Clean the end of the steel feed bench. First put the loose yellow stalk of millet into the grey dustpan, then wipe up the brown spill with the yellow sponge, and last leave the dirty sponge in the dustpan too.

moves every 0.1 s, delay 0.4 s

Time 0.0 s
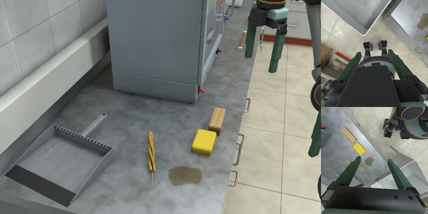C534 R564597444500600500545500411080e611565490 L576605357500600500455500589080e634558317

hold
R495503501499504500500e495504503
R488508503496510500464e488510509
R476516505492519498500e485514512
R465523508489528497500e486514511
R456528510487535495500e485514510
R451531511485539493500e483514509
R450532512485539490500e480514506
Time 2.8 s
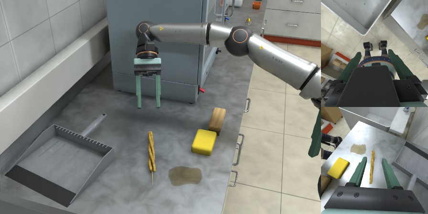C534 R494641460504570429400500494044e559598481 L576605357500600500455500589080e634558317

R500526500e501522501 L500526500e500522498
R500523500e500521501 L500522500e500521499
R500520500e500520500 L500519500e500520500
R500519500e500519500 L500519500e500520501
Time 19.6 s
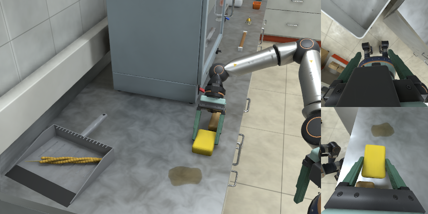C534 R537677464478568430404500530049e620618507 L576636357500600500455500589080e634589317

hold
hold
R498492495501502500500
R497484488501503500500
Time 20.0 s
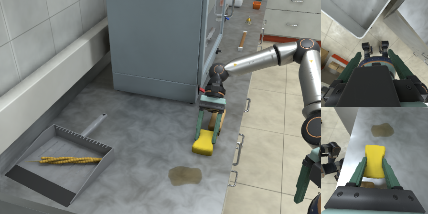C534 R537677464478568430404500530043e620618507 L576636357500600500455500589080e634589317

R495479478501506499500
R492478470500508499500
R490487461500510500500
R488498455501512500500
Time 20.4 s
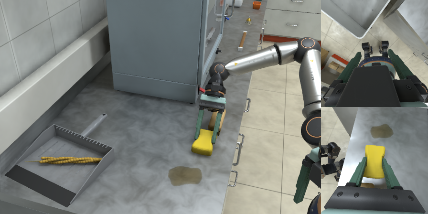C534 R537673460476569432406500533043e620616506 L576636357500600500455500589080e634589317

R488504452500514500500e487483489
R488506452499514501500
R488505453499513501500
R488505455499512501500
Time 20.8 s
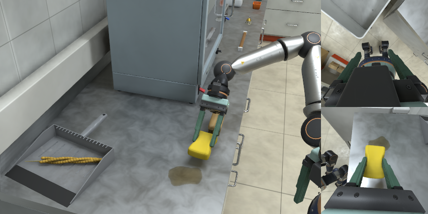C534 R532669442466570438412500548043e619608501 L576636357500600500455500589080e634589317

R491504464499510501500
R494503476498507501500
R496502488499504501500
hold
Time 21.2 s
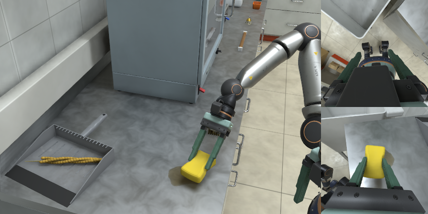C534 R527671424455570444422500562043e609597491 L576636357500600500455500589080e634589317

hold
R500499500
R500501500
R500506500
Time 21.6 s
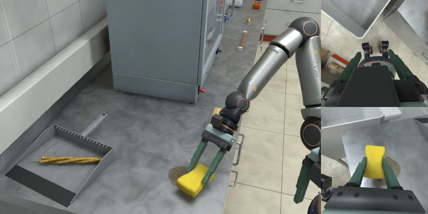C534 R526672418451569447426500568043e604593484 L576636357500600500455500589080e634589317

R500512501
R498515503
R495515505
R489509510
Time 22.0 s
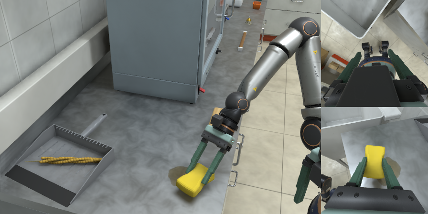C534 R526673418451569446426500568043e604593485 L576636357500600500455500589080e634589317

R484504515500500500500
R481502517
R481502517
R481502518
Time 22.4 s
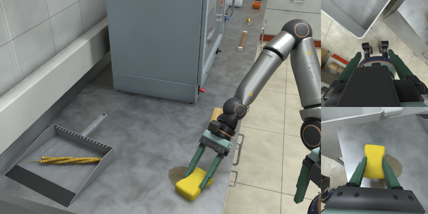C534 R523678421451568446426500567044e600596487 L576636357500600500455500589080e634589317

R481501519
R480501518
R482502518
R489502520
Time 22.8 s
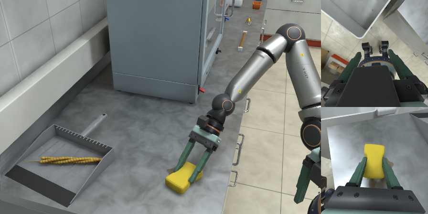C534 R516678427451568446426500567044e597601492 L576636357500600500455500589080e634589317

R499501521
R508501521
R515501517
R520501506
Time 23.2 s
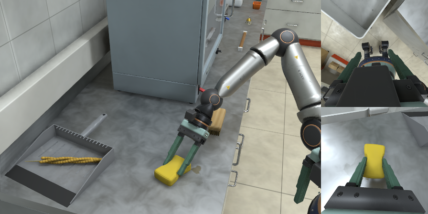C534 R509678435451568446426500567044e596606496 L576636357500600500455500589080e634589317

R521502494
R520502487
R520501484
R521501482
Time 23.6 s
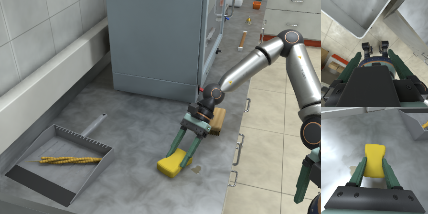C534 R515678440450568446426500568043e603607499 L576636357500600500455500589080e634589317

R521502482
R520501483
R519501483
R518501483
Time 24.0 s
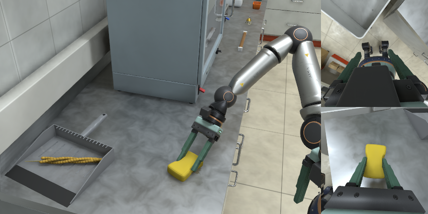C534 R522678434450568446426499568043e607603496 L576636357500600500455500589080e634589317

R516501486
R510502491
hold
hold
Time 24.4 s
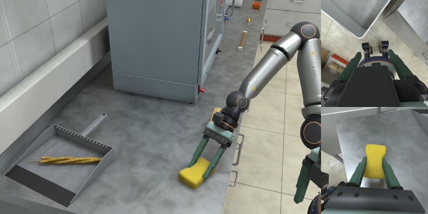C534 R531678427450568446426499568043e610598492 L576636357500600500455500589080e634589317

R502501499
R501500499
R496494499500501499500
R490485500500502499500
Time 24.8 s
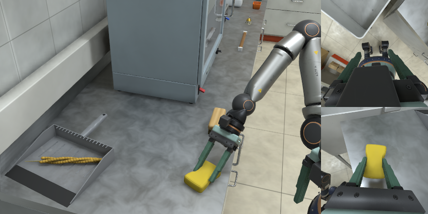C534 R532678425450568446426499568044e611597491 L576636357500600500455500589080e634589317

R481475501500504499500
R474468501500505499500
R466468500501506499500e489491487
R460472501501508499500e480494489
